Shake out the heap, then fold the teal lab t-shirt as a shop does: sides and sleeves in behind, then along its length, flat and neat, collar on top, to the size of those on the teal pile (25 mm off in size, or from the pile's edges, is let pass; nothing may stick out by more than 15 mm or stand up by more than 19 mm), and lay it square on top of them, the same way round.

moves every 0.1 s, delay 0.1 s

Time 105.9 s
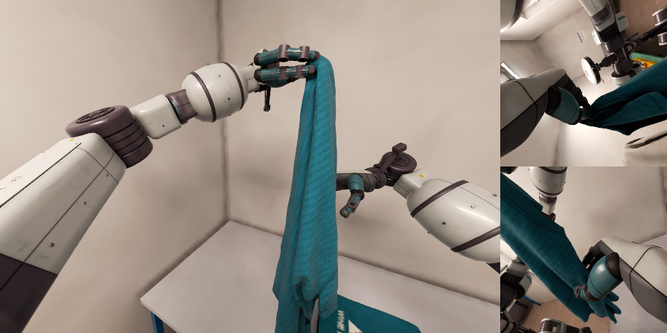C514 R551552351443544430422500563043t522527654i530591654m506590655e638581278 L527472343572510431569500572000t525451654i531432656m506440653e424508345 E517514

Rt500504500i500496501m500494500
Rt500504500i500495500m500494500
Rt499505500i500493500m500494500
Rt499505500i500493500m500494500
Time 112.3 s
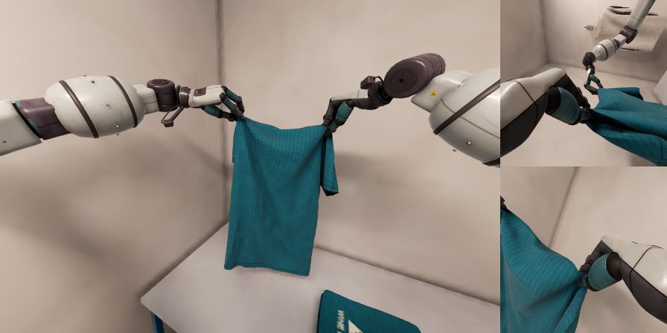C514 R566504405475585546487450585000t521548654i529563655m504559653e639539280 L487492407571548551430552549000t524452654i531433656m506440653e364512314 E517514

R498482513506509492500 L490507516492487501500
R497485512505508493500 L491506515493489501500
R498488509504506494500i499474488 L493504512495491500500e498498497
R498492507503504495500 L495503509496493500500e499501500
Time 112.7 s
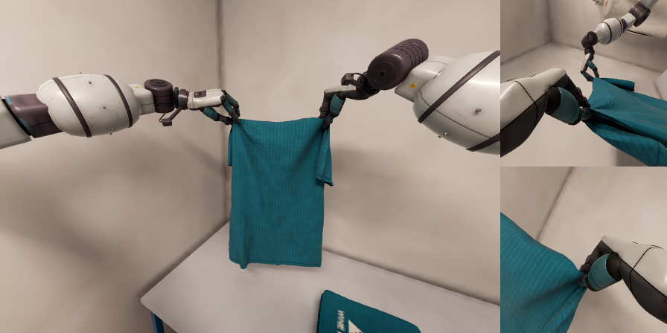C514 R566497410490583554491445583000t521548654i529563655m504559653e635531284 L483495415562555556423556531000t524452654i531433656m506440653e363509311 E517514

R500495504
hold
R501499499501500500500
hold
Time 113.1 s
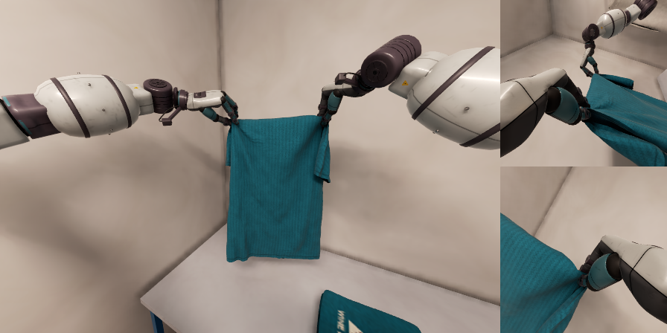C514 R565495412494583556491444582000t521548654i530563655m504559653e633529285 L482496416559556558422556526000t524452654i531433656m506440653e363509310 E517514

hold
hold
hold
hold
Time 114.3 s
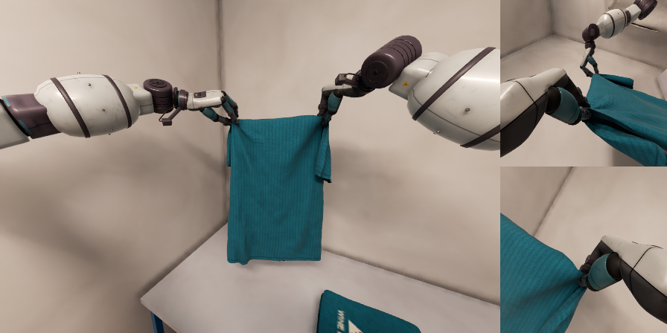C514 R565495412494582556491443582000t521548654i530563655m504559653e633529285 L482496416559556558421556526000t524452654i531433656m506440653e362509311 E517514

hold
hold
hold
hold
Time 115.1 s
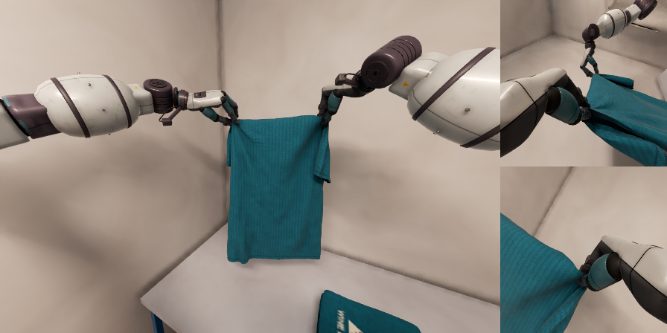C514 R565495412494582556491443582000t521548654i530563655m504559653e633529285 L482496416559556558421556526000t524452654i531433656m506440653e362509311 E517514

hold
hold
hold
hold
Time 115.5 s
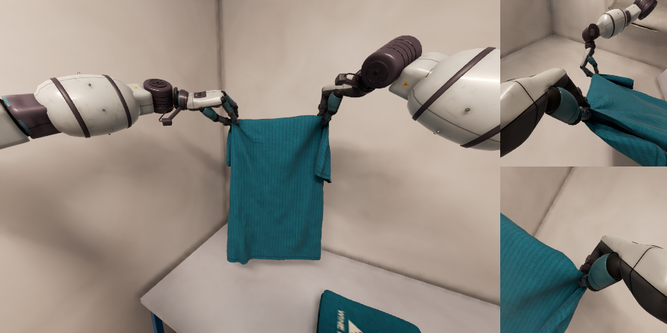C514 R565495412494582556491443582000t521548654i530563655m504559653e633529285 L482496416559556558421556526000t524452654i531433656m506440653e362509311 E517514

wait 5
R502500500 L498500500
R504500500 L496500500
R505500500 L495500500
R505499499 L495499500
hold
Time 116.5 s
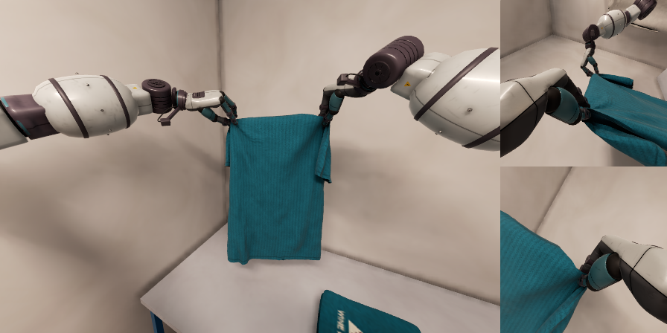C514 R567496412494582556491443582000t521548654i530563655m504559653e633530284 L481496416559556558421556526000t524452654i531433656m506440653e362510310 E517514

hold
R500500500
hold
hold
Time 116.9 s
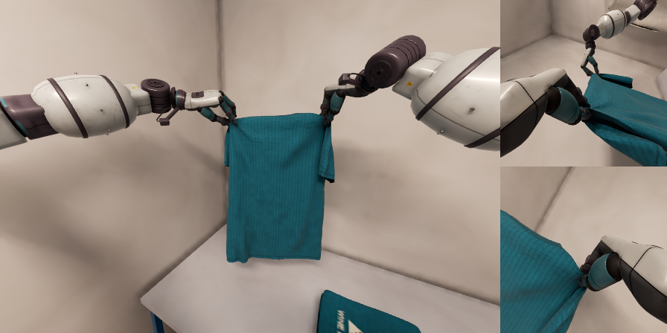C514 R567495411494582557491443582000t521548654i530563655m504559653e634530284 L480495416559556558421556526000t524452654i531433656m506440653e362510310 E517514

hold
hold
hold
R502500500 L498500500
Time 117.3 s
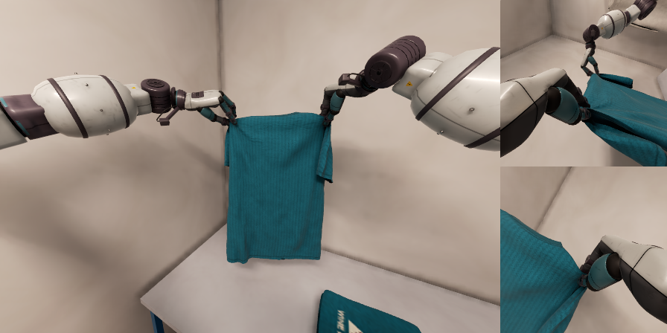C514 R567495411494582556491443582000t521548654i530563655m504559653e634530284 L480495416559556558421556526000t524452654i531433656m506440653e362510310 E517514

R504500500 L496500500
R505500499 L494500500
R505499499 L495500500
L496499500
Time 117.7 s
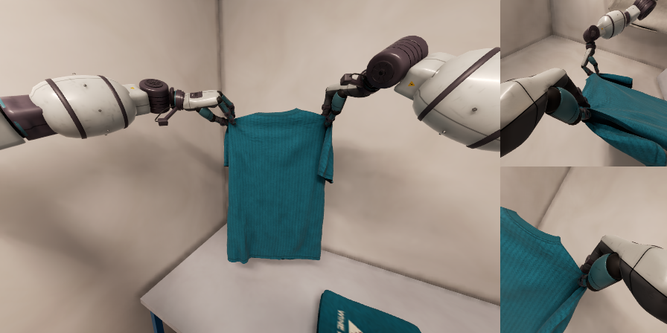C514 R569496411494582556491443582000t521548654i530563655m504559653e634530283 L478496416559556558421556526000t524452654i531433656m506440653e361511310 E517514

hold
hold
L500500500
hold
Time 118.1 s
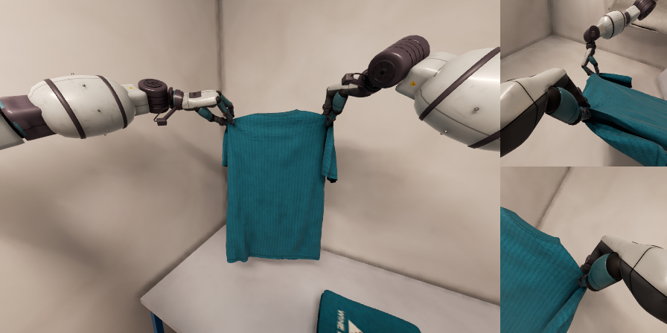C514 R569495411494582556491443582000t521548654i530563655m504559653e634530283 L478495416559556558422556526000t524452654i531433656m506440653e361511310 E517514

hold
hold
hold
hold
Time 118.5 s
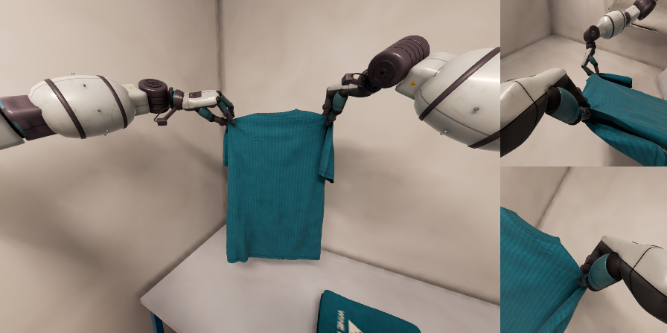C514 R569495411494582556491443582000t521548654i530563655m504559653e634530283 L478496416559556558422556526000t524452654i531433656m506440653e361511310 E517514

hold
hold
hold
hold
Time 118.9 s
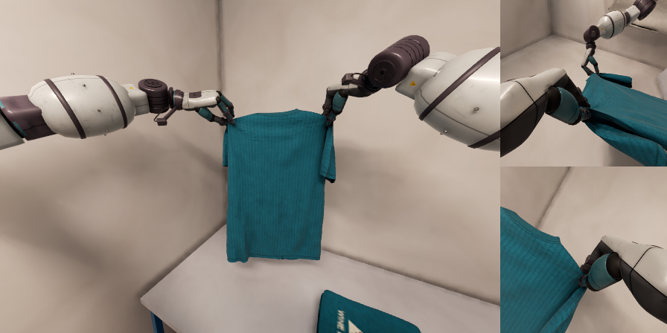C514 R569495411494582556491443582000t521548654i530563655m504559653e634530283 L478496416559556558422556526000t524452654i531433656m506440653e361511310 E517514

hold
hold
hold
hold
hold
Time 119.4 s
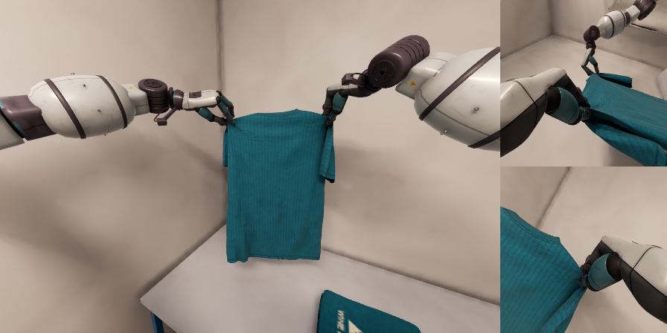C514 R569495411494582556491443582000t521548654i530563655m504559653e634530283 L478496416559556558422556526000t524452654i531433656m506440653e361511310 E517514

hold
R500480488 L499480488e498496495
R499463478 L498462479e498492493
R499464479 L498465479e499490493
R500492492 L499493492e500498499
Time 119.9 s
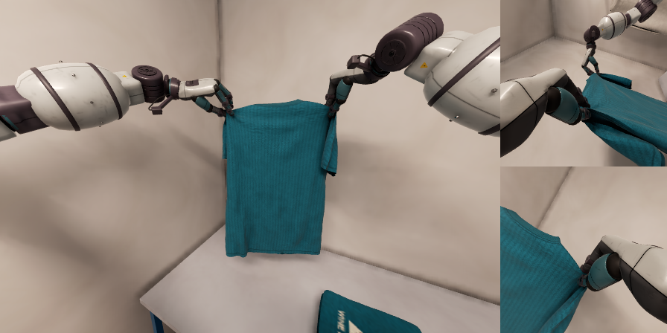C514 R569486406494582557491443582000t521548654i530563655m504559653e634526281 L478486411559556558422556526000t524452654i531433656m506440653e360510307 E517514

R502540521 L501540521
R503572546 L503572546
R503569546 L502568545
R501529523 L501529523
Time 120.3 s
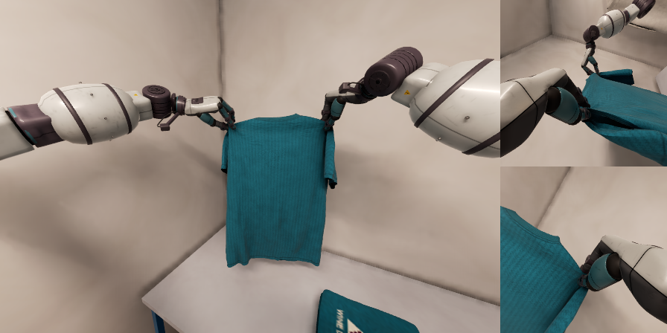C514 R570504416494583556491444582000t521548654i530563655m504559653e634532285 L479504421559557557421556525000t524452654i531433656m506440653e361514314 E517514

R498464481 L498466482e496493492
R497421446 L496422448e495476483
R497423445 L495425446e496477483
L498464472
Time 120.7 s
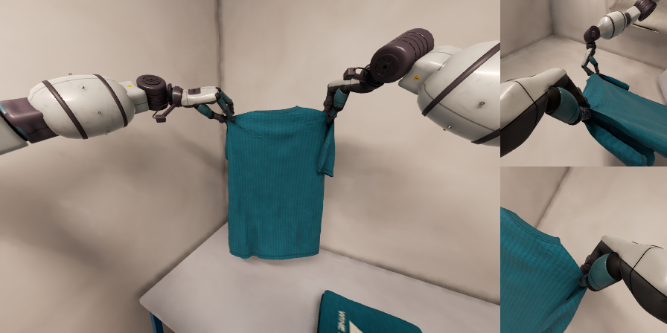C514 R569488408494582557491443581000t521548654i530563655m504559653e635529282 L478488412560556558422557526000t524452654i531433656m506440653e361514311 E517514

R502533520 L502532519
R505580559 L505578557
R504579559 L504578559
R501539530 L500539530500500500500
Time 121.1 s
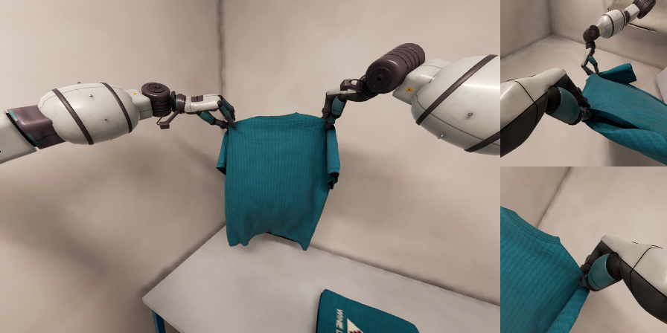C514 R570503416494583556491444582000t521548654i530563655m504559653e634531284 L479503421559557557421556525000t524452654i531433656m506440653e361516314 E517514

R497483488502500500500 L497485488
R496452460 L495454461e496482487
R497457462 L496458463e497482488
R501484486 L499483486
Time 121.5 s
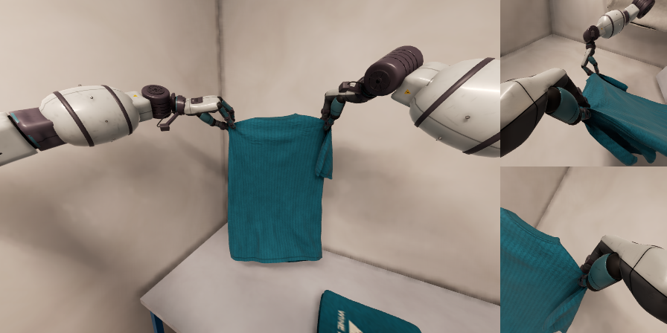C514 R569496413494582557491443581000t521548654i530563655m504559653e635532285 L478497418559556558422556527000t524452654i531433656m506440653e361518315 E517514

hold
hold
hold
R498494496
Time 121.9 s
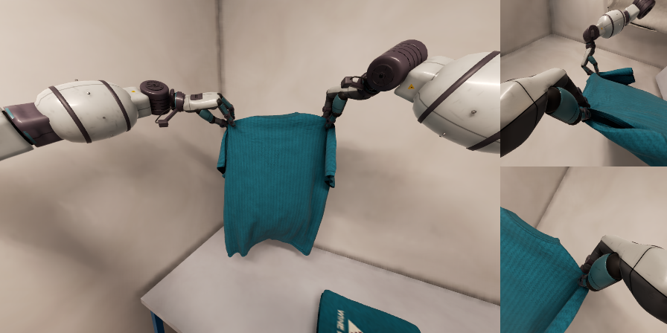C514 R570498412494583556491444582000t521548654i530563655m504559653e634530281 L478498417559557557421556525000t524452654i531433656m506440653e361515310 E517514

hold
hold
hold
hold
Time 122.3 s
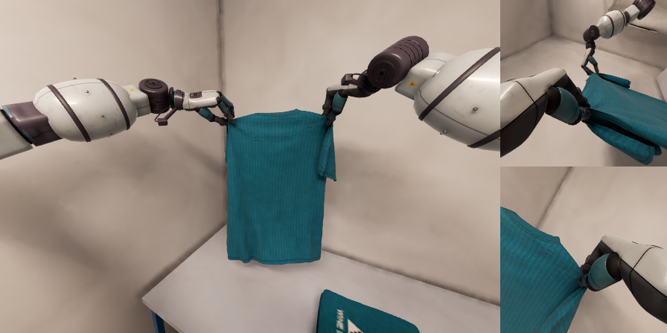C514 R569495412494582557491443582000t521548654i530563655m504559653e635530285 L478495417559556558421556526000t524452654i531433656m506440653e361516315 E517514

hold
L500500502
hold
hold
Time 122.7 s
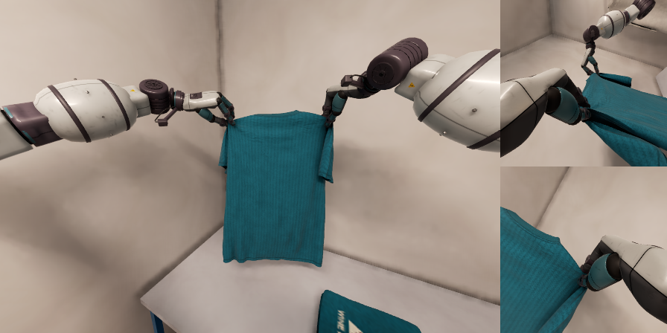C514 R569497412494583556491444582000t521548654i530563655m504559653e634530282 L478497417559557557421556526000t524452654i531433656m506440653e361516311 E517514

R500498496
hold
hold
hold
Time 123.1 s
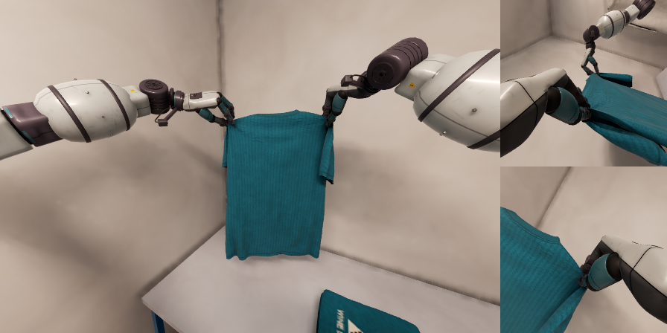C514 R569496412494582556491443582000t521548654i530563655m504559653e635530284 L478496417559556558421556526000t524452654i531433656m506440653e361516313 E517514

hold
hold
hold
hold
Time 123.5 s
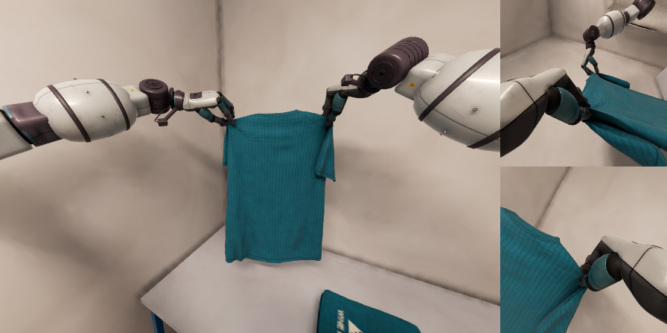C514 R569496412494582556491443582000t521548654i530563655m504559653e635530283 L478496417559556558421556526000t524452654i531433656m506440653e361516312 E517514

hold
hold
hold
hold
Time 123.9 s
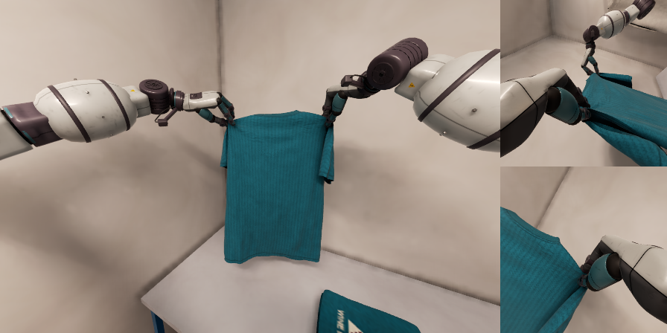C514 R569496412494582556491443582000t521548654i530563655m504559653e634530283 L478496417559557558421556526000t524452654i531433656m506440653e361516312 E517514

hold
hold
hold
hold
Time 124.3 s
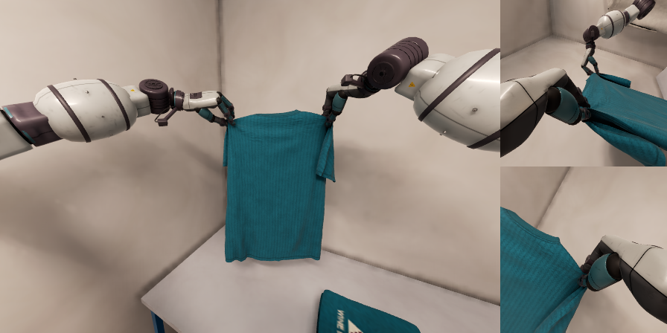C514 R569496412494582556491443582000t521548654i530563655m504559653e635530284 L478496417559556558421556526000t524452654i531433656m506440653e361516313 E517514

hold
hold
hold
hold
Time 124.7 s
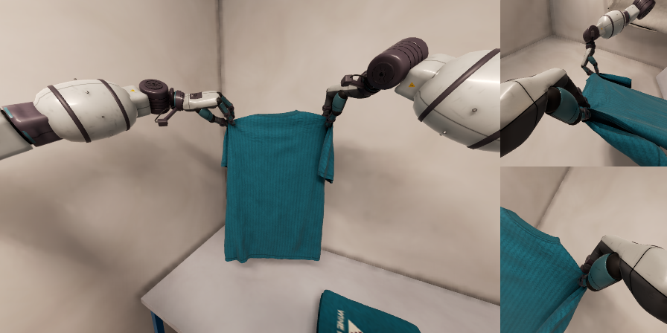C514 R569496412494582556491443582000t521548654i530563655m504559653e634530283 L478496417559557558421556526000t524452654i531433656m506440653e361516312 E517514

hold
hold
hold
hold
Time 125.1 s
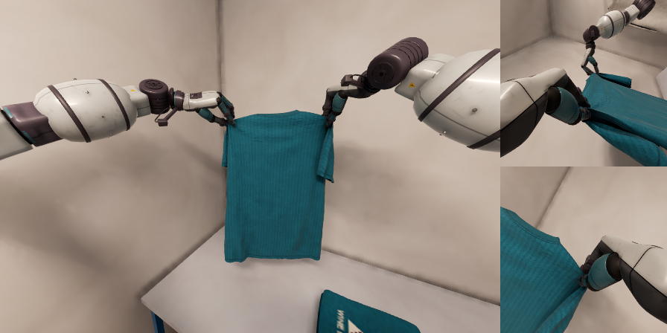C514 R569496412494582556491443582000t521548654i530563655m504559653e635530283 L478496417559556558421556526000t524452654i531433656m506440653e361516312 E517514

hold
hold
hold
hold
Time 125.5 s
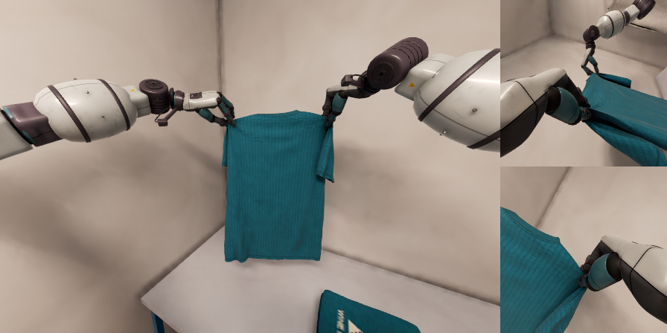C514 R569496412494582556491443582000t521548654i530563655m504559653e635530283 L478496417559556558421556526000t524452654i531433656m506440653e361516312 E517514

hold
hold
hold
hold
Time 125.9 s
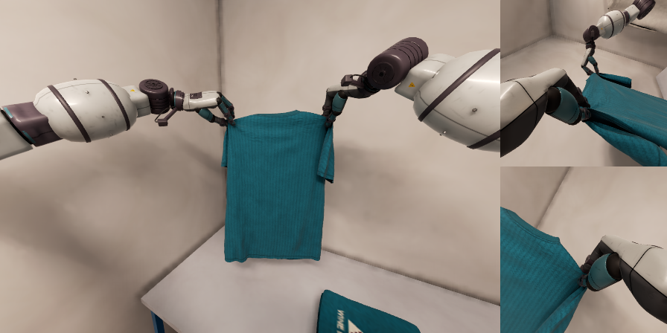C514 R569496412494582556491443582000t521548654i530563655m504559653e635530283 L478496417559556558421556526000t524452654i531433656m506440653e361516312 E517514

hold
hold
hold
hold
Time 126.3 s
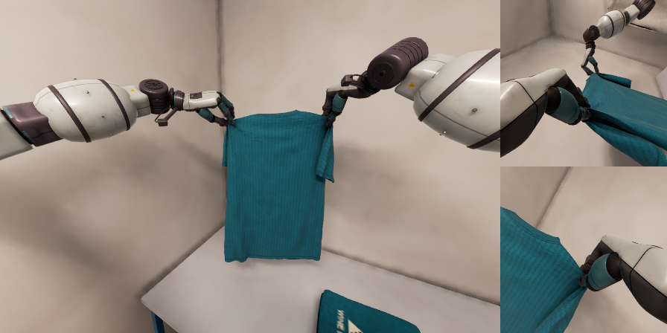C514 R569496412494582556491443582000t521548654i530563655m504559653e635530283 L478496417559556558421556526000t524452654i531433656m506440653e361516312 E517514

hold
hold
hold
hold
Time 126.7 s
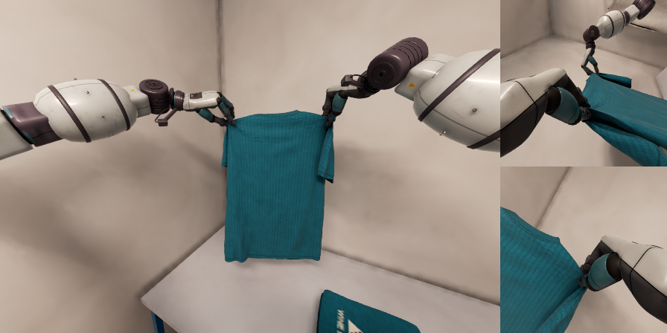C514 R569496412494582556491443582000t521548654i530563655m504559653e634530283 L478496417559556558421556526000t524452654i531433656m506440653e361516312 E517514

hold
hold
hold
hold
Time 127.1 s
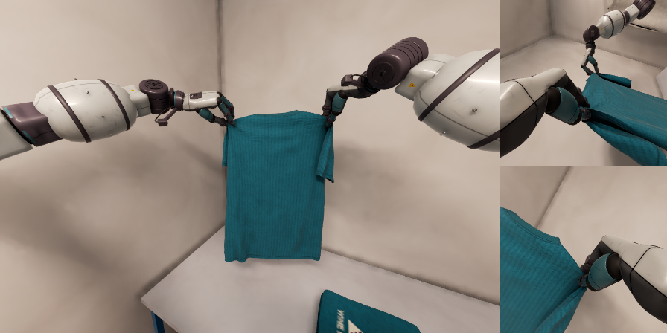C514 R569496412494582556491443582000t521548654i530563655m504559653e635530283 L478496417559556558421556526000t524452654i531433656m506440653e361516312 E517514

hold
hold
hold
hold
hold
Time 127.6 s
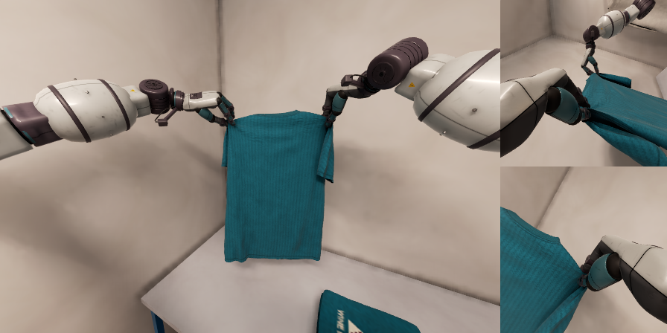C514 R569496412494582556491443582000t521548654i530563655m504559653e635530283 L478496417559556558421556526000t524452654i531433656m506440653e361516312 E517514

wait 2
R502501501 L501501497501500499500
R504502503 L503502494502500497500
R507503504499500500500 L505504490502500495500
R508503505 L506505488503500494500
R509504507 L508505485503500493500
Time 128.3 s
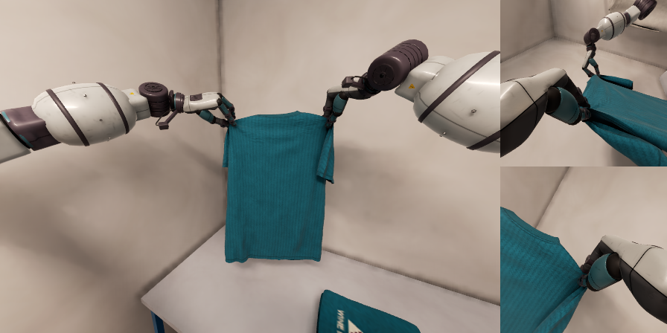C514 R571497413494583556491444582000t521548654i530563655m504559653e635530283 L479497415561553559423558527000t524452654i531433656m506440653e359518312 E517514

R510505508499500500500 L509506483503500492500
R511506508 L511506482503499491500
R510505507499499500500 L511507483503499491500
R510506507 L512507482503499492500
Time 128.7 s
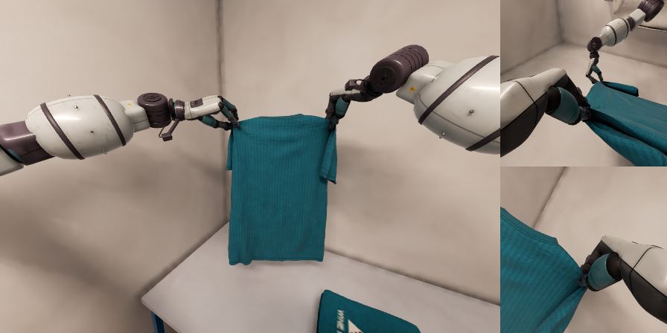C514 R575499416494583555491445583000t521548654i530563655m504559653e634531284 L483499409566544561430565529000t524452654i531433656m506440653e355525310 E517514

R509506508499500500500 L512507482502499492500
R509506508 L513506482501499493500
R509506508499500499500 L513507483500498493500
R508505507 L513506483500498493500
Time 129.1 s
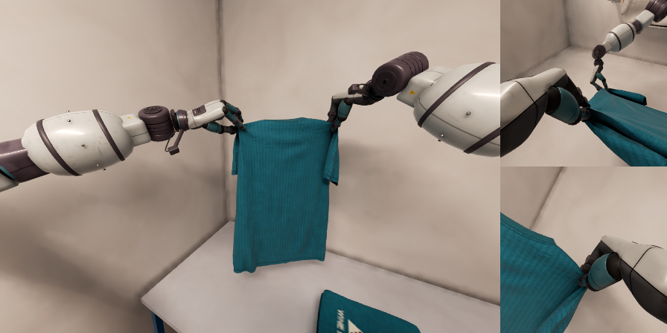C514 R579501419493584553491446584000t521548654i530563655m504559653e634532285 L489502402569535563436571529000t523452654i531433656m506439653e352533308 E517514

R508505507499500500500 L514506483500498494500
R508506507499500500500 L514506483500497494500
R508506507499499500500 L514506483499497494500
R507506507 L514507484498497495500
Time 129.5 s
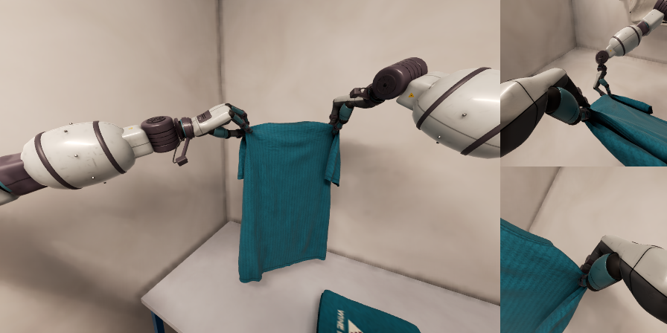C514 R582504422494585552490447584000t521548654i530563655m504559653e633533285 L495504395569529566442577527000t523452654i531433656m506439653e351539309 E517514

R506505507499500500500 L515505484498497496500
R506505507 L516505484498497496500
R506505507499500500500 L516505484498496496500
R506505506 L516506484497496497500
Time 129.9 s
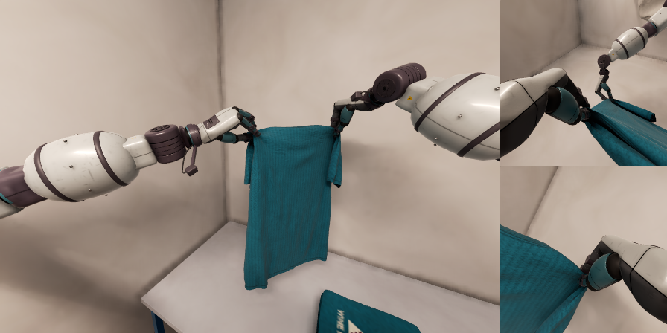C514 R585506425493586551489449585000t521548654i530563655m504559653e633534287 L501507389568527568446581522000t523452654i531433656m506439653e351544311 E517514

R505505506499500499500 L517505483497496498500
R505505506 L517505484496496498500
R504506506499499500500 L517505484496496499500
R505506506 L517505485496496500500
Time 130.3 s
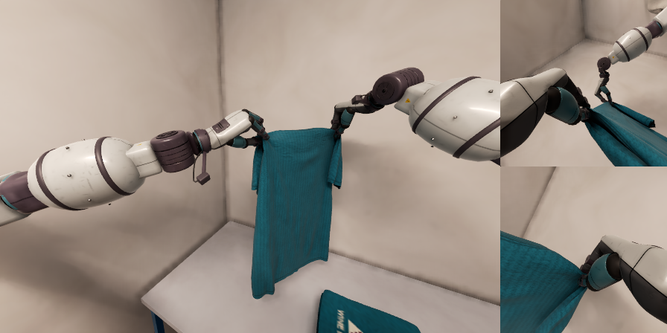C514 R587508428494587550489450586000t521548654i530563655m504559653e631534288 L508509382565528571448584515000t523452654i531433656m506439653e354545314 E517514

R505506506499500500500 L518505485496496500500
R504506506 L519505485496496500500
R504506506499500499500 L518504485495496501500
R503505505 L519504485495496502500
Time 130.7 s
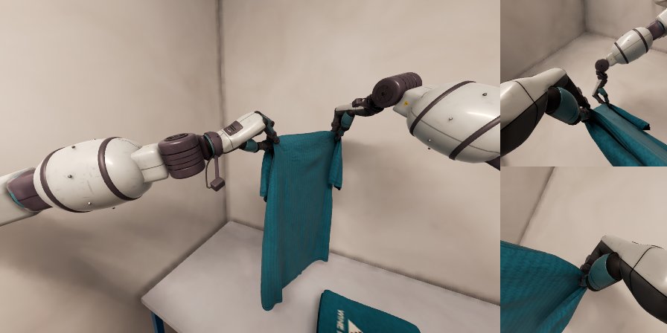C514 R588511430493587548488451586000t521548654i530563655m504559653e630535289 L515512377561532573447585507000t523452654i531433656m506439653e358543318 E517514

R503505504499500500500 L519504486495495503500
R503506504499500500500 L520504486495495503500
R503506505499500500500 L520505486495496504500
R502505505499500500500 L520505486496496505500
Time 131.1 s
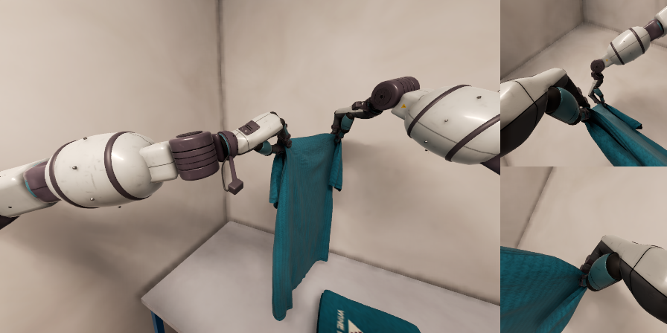C514 R590513432493588547488452587000t521548654i530563655m504559653e630535290 L523514371555539574445583497000t523452654i531433656m506439653e365537324 E517514

R502505504 L520505487496496505500e522478514
R502505504499500499500 L520503487495496505500
R502506503499499499500 L521504487495496506500
R501504503499499500500 L521503487496496507500
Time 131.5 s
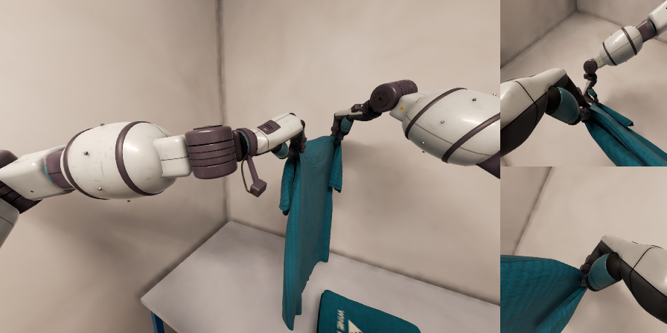C514 R591516434494589546487454588000t521548654i530563655m504559653e629536291 L531516365548548574440579488000t523452654i531433656m506439653e374529330 E517514

R502505503499500500500 L521504488495496507500
R502506503499500500500 L522504489495497507500e530473510
R501505503 L522504489496497508500
R501505502499500500500 L520504490497497508500
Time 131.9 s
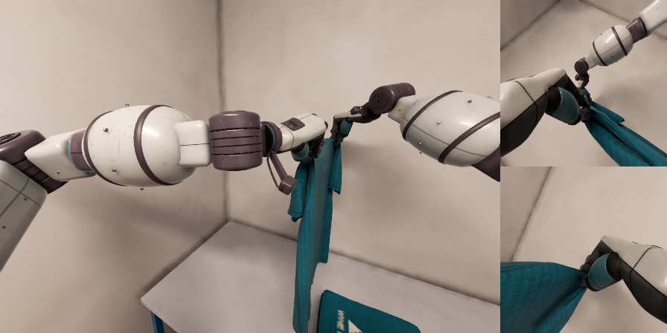C514 R591518435493589544486455588000t521548654i530563655m504559653e628536292 L539518360539557572433572480000t523452654i531433656m506439653e386519335 E517514

R500503501 L518502490497498507500
R500502501 L514502493497498506500
R499503501 L510502495498499504500
L505501497499499502500
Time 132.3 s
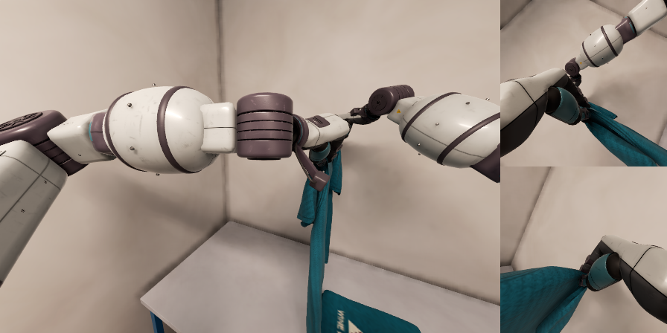C514 R591519435493590543486456589000t521548654i530563655m504559653e627537292 L546520357531563571427564475000t523452654i531433656m506439653e397510337 E517514

hold
hold
hold
hold
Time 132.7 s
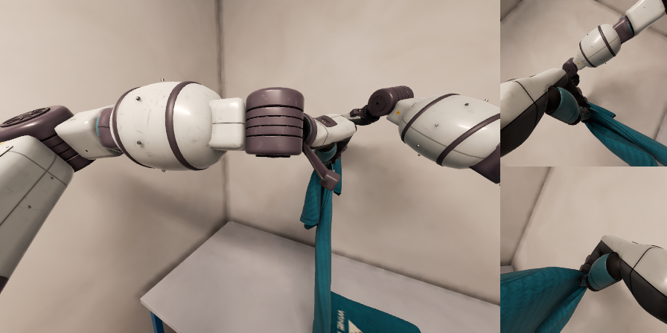C514 R591520436493590543486456589000t521548654i530563655m504559653e627537292 L548520356529565571426562474000t523452654i531433656m506439653e399509338 E517514

hold
hold
E496505
E482523
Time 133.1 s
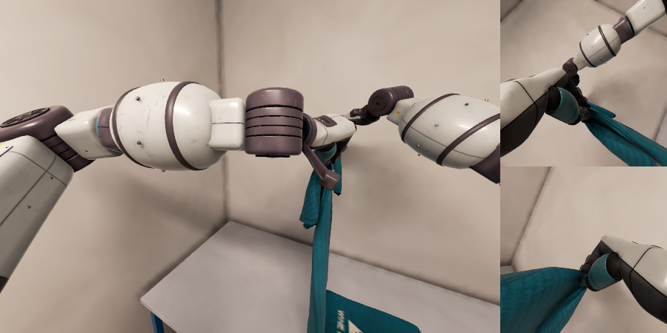C514 R591520436493590543486456589000t521548654i530563655m504559653e627537292 L548520356529564571426562474000t523452654i531433656m506439653e399509338 E517514

E463545
E452559
E459551
hold
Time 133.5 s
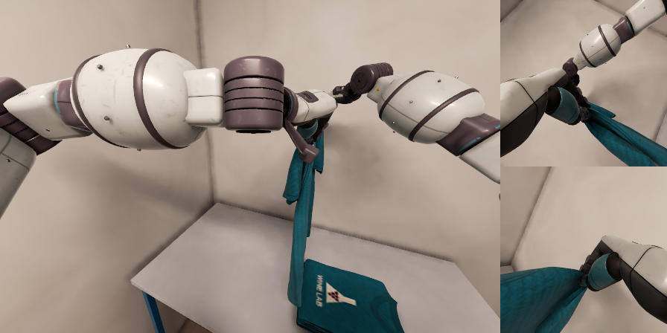C522 R568517445489590542477456587000t521548654i530563655m504559653e619534306 L533517361521564574429562466000t523452654i531433656m506439653e388506326 E511522

hold
hold
hold
hold
